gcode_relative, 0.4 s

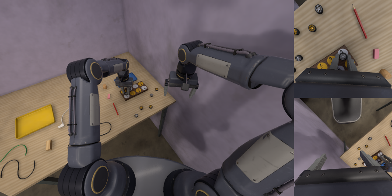R 434 -100 274, 0 0 -100, 0 100 0, 110. L 593 216 56, -12 -1 -99, 0 100 -1, 25. Camera 48 8 739, 60 6 -80, 11 -99 0

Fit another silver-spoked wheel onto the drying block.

T1 G91 G1 X0.0 Y-0.1 Z0.0
T2 G91 G1 X-0.2 Y-0.1 Z-4.2 A0.0 B0.0 C0.0 S18.8
